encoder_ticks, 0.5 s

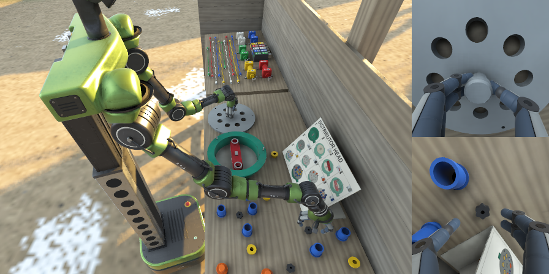R joints 20 32 56 -19 -51 -149, 667 -468 879, 0 0 -100, -72 69 0, 72, tips 0 -45 145, 12 44 146, -12 44 147. L joints 14 15 77 -23 -59 -142, 599 383 857, 0 -1 -100, 70 72 -1, 23, tips 0 20 143, 12 -20 145, -12 -21 145. Torso joints 716. Base. Camera 182 -748 1888, 13 68 -72, 96 -26 -7
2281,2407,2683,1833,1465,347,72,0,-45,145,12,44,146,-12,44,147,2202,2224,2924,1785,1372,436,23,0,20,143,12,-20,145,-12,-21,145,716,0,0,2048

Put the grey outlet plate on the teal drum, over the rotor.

2281,2404,2688,1834,1463,346,72,0,-45,145,12,43,147,-12,44,147,2201,2220,2936,1782,1369,435,8,0,-16,124,12,9,133,-12,10,132,716,0,0,2048
